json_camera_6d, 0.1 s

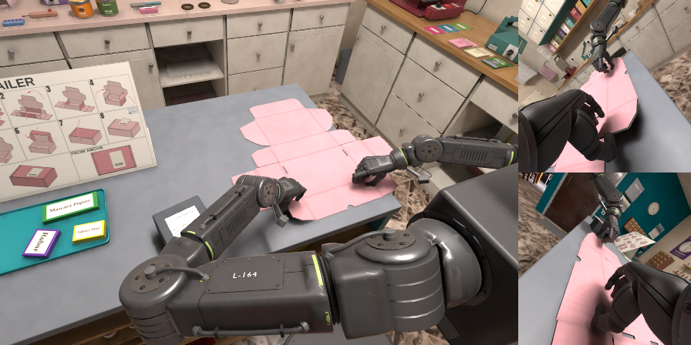R 304 37 897, -37 63 68, -93 -18 -33, 15, tips 14 20 91, 14 59 91, 5 36 63, -8 33 56, -18 33 50. L 89 87 811, 10 55 83, -75 59 -30, 17, tips 13 -18 90, 14 -58 92, 5 -36 63, -8 -33 55, -18 -32 50. Base. Camera 685, 5 -66 -75
{"right": {"position": [0.304, 0.037, 0.897], "rotation": [0.088, 0.754, -0.651, -0.925, -0.180, -0.334], "gripper": 0.015, "thumb": [0.014, 0.020, 0.091], "index": [0.014, 0.059, 0.091], "middle": [0.005, 0.036, 0.063], "ring": [-0.008, 0.033, 0.056], "little": [-0.018, 0.033, 0.050]}, "left": {"position": [0.089, 0.087, 0.811], "rotation": [0.657, 0.586, -0.474, -0.747, 0.591, -0.304], "gripper": 0.017, "thumb": [0.013, -0.018, 0.090], "index": [0.014, -0.058, 0.092], "middle": [0.005, -0.036, 0.063], "ring": [-0.008, -0.033, 0.055], "little": [-0.018, -0.032, 0.050]}, "base": [0.000, 0.000, 0.000]}

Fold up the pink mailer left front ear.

{"right": {"position": [0.302, 0.044, 0.901], "rotation": [0.088, 0.748, -0.658, -0.917, -0.197, -0.348], "gripper": 0.015, "thumb": [0.017, 0.021, 0.091], "index": [0.013, 0.058, 0.092], "middle": [0.005, 0.036, 0.063], "ring": [-0.009, 0.034, 0.055], "little": [-0.018, 0.033, 0.050]}, "left": {"position": [0.106, 0.069, 0.801], "rotation": [0.657, 0.584, -0.476, -0.745, 0.602, -0.289], "gripper": 0.000, "thumb": [0.017, -0.026, 0.088], "index": [0.014, -0.059, 0.092], "middle": [0.005, -0.036, 0.063], "ring": [-0.008, -0.033, 0.055], "little": [-0.017, -0.033, 0.050]}, "base": [0.000, 0.000, 0.000]}
